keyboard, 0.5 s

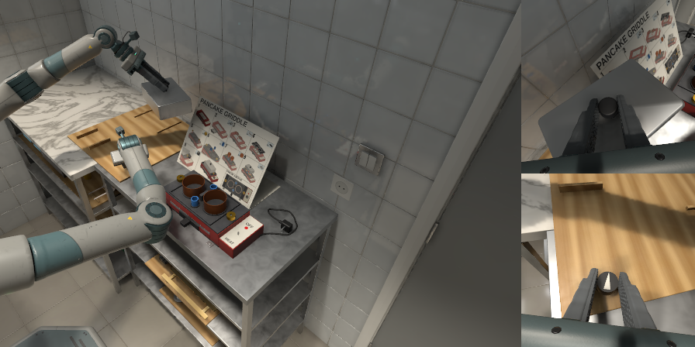R -488 947 1148, -30 77 57, 88 0 47, 33. L -340 661 1285, 71 71 2, 3 0 -100, 29. Base. Camera 981, 3 65 76, 100 -5 0

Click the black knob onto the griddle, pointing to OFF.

R> d40 r43 s44 e7 x32 L> x29
